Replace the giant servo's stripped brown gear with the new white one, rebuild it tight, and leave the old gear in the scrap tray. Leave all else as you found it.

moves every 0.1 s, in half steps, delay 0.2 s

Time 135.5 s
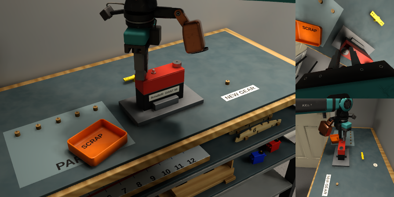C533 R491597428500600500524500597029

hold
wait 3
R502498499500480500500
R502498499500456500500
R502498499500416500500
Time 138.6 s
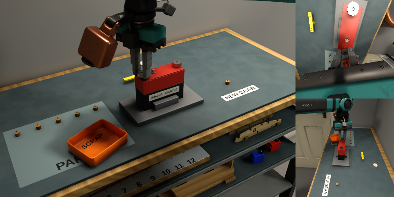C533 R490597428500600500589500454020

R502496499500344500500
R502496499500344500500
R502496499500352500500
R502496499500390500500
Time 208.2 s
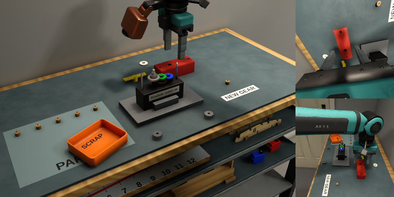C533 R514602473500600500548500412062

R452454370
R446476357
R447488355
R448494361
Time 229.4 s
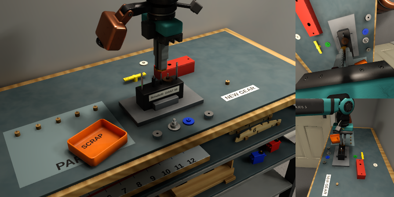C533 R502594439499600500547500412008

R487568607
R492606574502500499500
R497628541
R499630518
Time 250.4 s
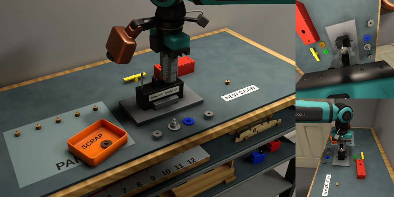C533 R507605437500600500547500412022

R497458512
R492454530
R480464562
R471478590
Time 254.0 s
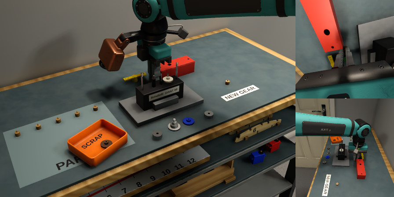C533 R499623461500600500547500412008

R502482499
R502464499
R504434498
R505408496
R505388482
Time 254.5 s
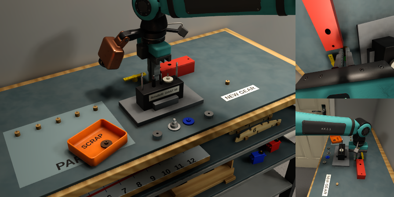C533 R499619461500600500547500412008

R509382461
R514398428
R517422402
R521452387
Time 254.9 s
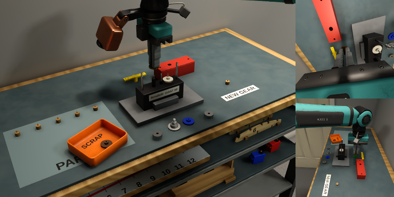C533 R499603456500600500547500412008

R520476388
R517488407
R513496431
R509496456
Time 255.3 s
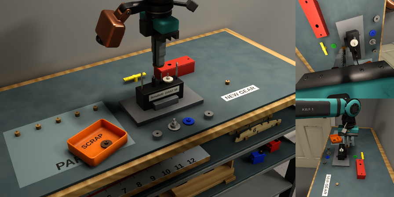C533 R502597440500600501547501412008

R506498475
hold
hold
hold
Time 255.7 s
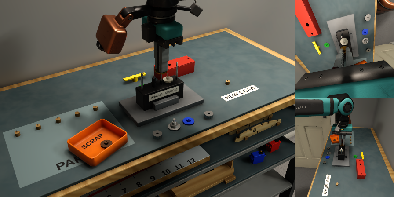C533 R503597435500600500547500412008

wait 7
R502500499
R502504499
R502508499
R504510498
R504512498
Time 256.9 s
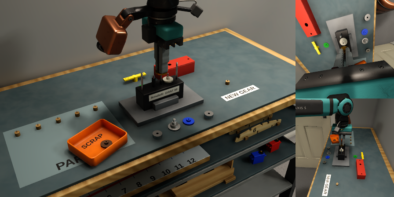C533 R503598434500600500547500412008

R504512498
R504512498
R502514499
R502514499
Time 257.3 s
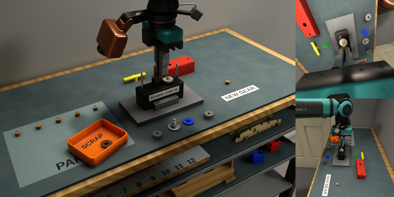C533 R503600434500600500547500412008

R502514499
R504512498
R504508498
hold
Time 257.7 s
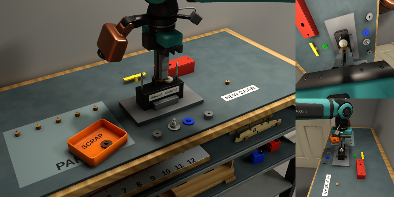C533 R503603434500600500547500412008

hold
hold
R504498498500498500514
hold
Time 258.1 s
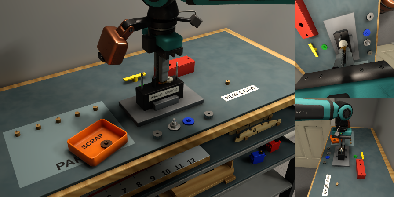C533 R503604434500600500547500412008

hold
hold
R502494499
R502482499
R504468498
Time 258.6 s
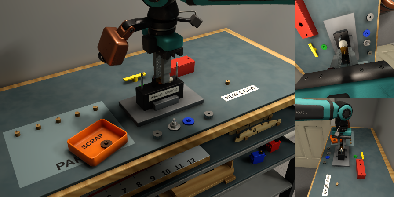C533 R503604434500600500548500412022

R513454485
R528450470
R549458443
R568476421
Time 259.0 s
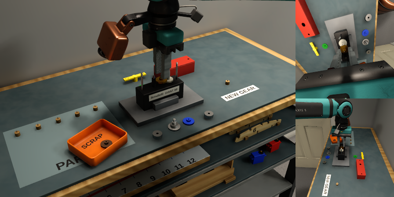C533 R504599433500600500548500412022

R575508409
R572542412
R557572432
R538586454
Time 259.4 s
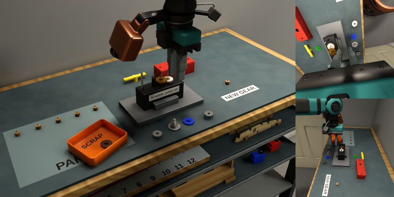C533 R514598421500600501548501412022

R522578477
R512560488
R506538495
hold
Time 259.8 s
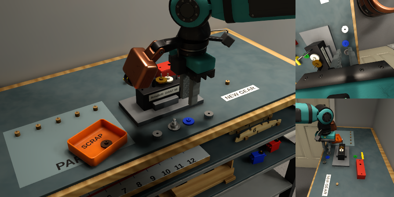C533 R518611415500600500548500412022

R504508498
hold
hold
hold
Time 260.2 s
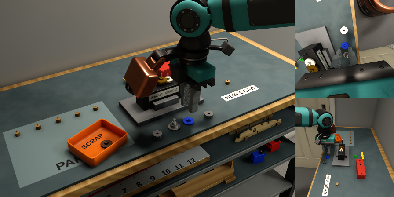C533 R519613415500600500548500412022

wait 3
R504516498
R504532498
R504548498
R502548499
R502538499
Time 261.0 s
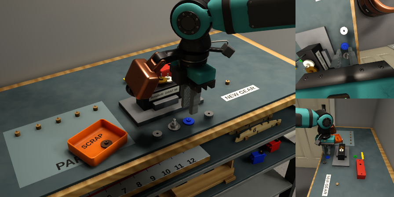C533 R519616415500600500548500412022

R502524499
hold
hold
hold
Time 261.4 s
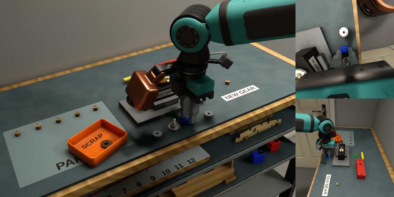C533 R519622415500600500548500412022

R503498501500500500478
hold
hold
R502498499
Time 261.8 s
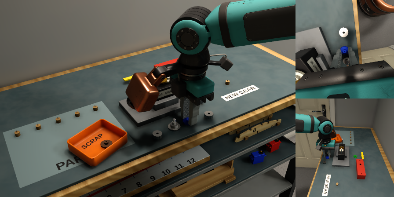C533 R519623415500600500548500412009

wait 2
R504480498
R502458499
R503422501
R497394508
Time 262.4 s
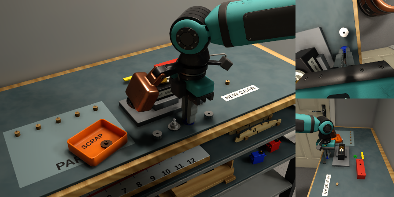C533 R519621415500600500548500412009

R485380531
R472384559
R456412588500502500500
R448446603
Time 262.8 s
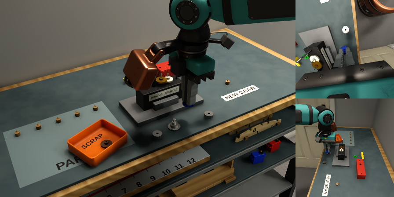C533 R517605419500600500548500412009

R451472597
R461488579
R475494551
R487496530
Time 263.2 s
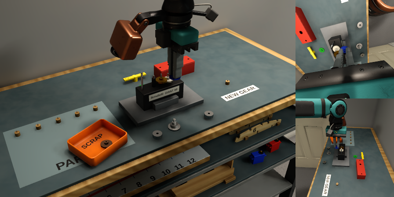C533 R509599433500600500547500412009

hold
hold
hold
hold
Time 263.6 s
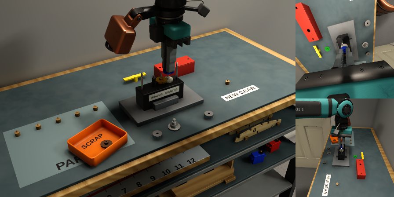C533 R507598437500600500547500412009

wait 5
R502498499
R501500497
R501504497
R501508497
R502512499
R502512499
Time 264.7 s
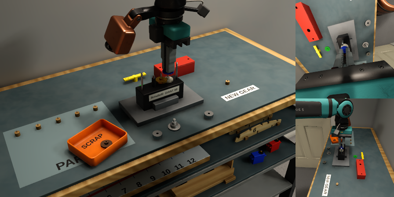C533 R507599437500600500547500412009

R502514499
R502514499
R504510498
hold
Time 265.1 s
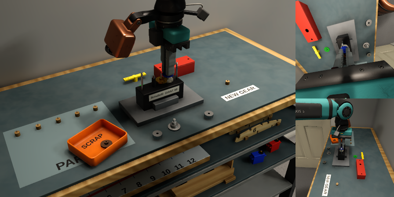C533 R507601437500600500547500412009

hold
hold
R502498499498500501513
hold
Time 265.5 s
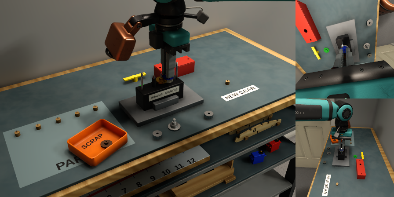C533 R507603437500600500547500412009

hold
R504498498500500500500
R504494498
R503480501
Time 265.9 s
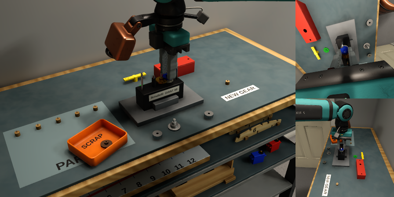C533 R507603437500600500547500412022

R495466509
R475462533
R452470559
R431494586
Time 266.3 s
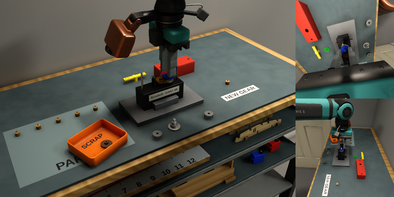C533 R506599438500600500547500412022

R423518596
R431552586
R448576565
R469580538
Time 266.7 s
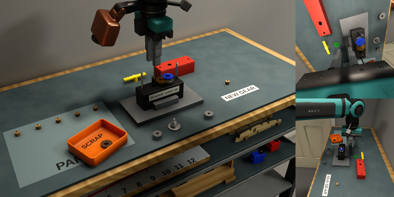C533 R495601451500600499547499412022

R485568520
R497544508
R501524502
hold
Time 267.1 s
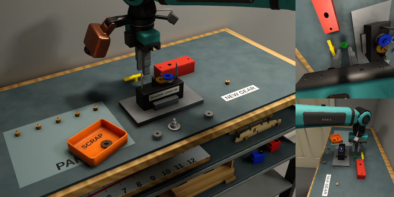C533 R491612456500600500547500412022

hold
hold
R502498499
hold
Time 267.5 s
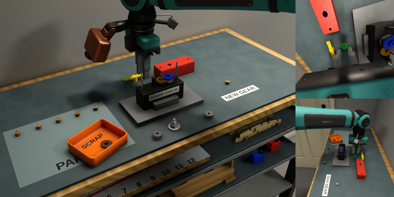C533 R491614456500600500547500412022

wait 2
R502514499
R500532500
R500546500
R502548499
R502536499
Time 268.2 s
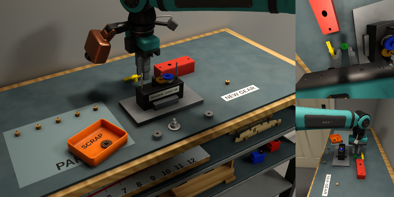C533 R491616456500600500547500412022

R504522498
hold
hold
hold
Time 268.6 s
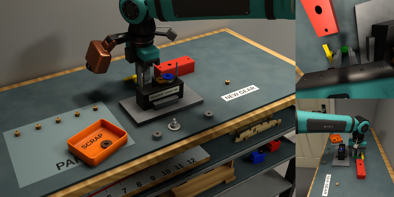C533 R491622456500600500547500412022

R502498499500500500478
hold
hold
hold
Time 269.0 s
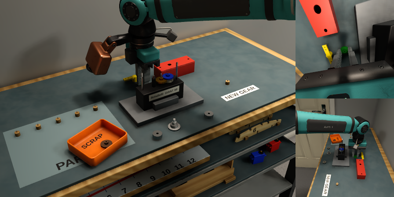C533 R491623456500600500547500412010

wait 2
R502484499
R502466499
R504436498
R505410498
R511390486
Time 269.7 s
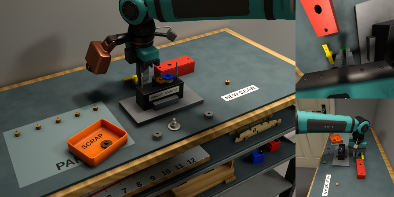C533 R491621456500600500547500412009

R519382469
R533398441
R546418418
R554450405
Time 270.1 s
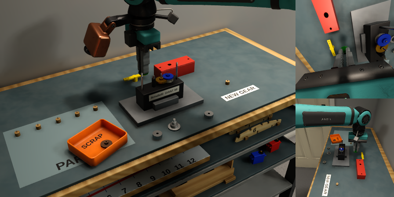C533 R492605454500600500547500412009

R554472405
R544488423
R534496443
R521498464
